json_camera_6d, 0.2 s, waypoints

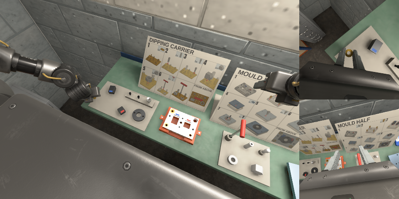R 374 -33 451, 21 -2 98, 93 31 -19, 60. L -312 -24 797, -10 6 99, 98 -18 11, 23. Base. Head 25 58. Camera 731, 0 -53 -85
{"right": {"position": [0.374, -0.033, 0.451], "rotation": [0.299, -0.950, -0.088, 0.930, 0.311, -0.195], "gripper": 0.060}, "left": {"position": [-0.312, -0.024, 0.797], "rotation": [-0.190, -0.981, 0.040, 0.976, -0.184, 0.114], "gripper": 0.023}, "base": [0.000, 0.000, 0.000], "head": [0.432, 1.017]}

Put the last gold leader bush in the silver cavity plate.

{"right": {"position": [0.374, -0.033, 0.451], "rotation": [0.299, -0.950, -0.088, 0.930, 0.311, -0.195], "gripper": 0.060}, "left": {"position": [-0.291, -0.034, 0.772], "rotation": [-0.152, -0.987, 0.044, 0.985, -0.148, 0.091], "gripper": 0.011}, "base": [0.000, 0.000, 0.000], "head": [0.430, 1.017]}
